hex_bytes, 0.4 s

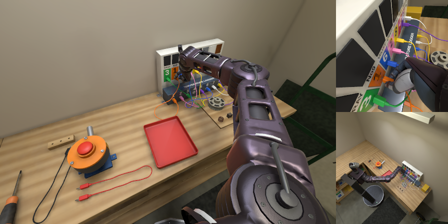R 49 416 659, -62 71 34, 78 50 39, 1, tips 14 30 104, 13 49 106, 6 38 53, -8 36 48, -18 35 43. Base. Head -37 46. Camera 546, 0 72 69, 100 0 0

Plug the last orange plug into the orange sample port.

7FB8077F0800800800FFF8008008008007F67F38008008008008008008008008007FC8017FD800800
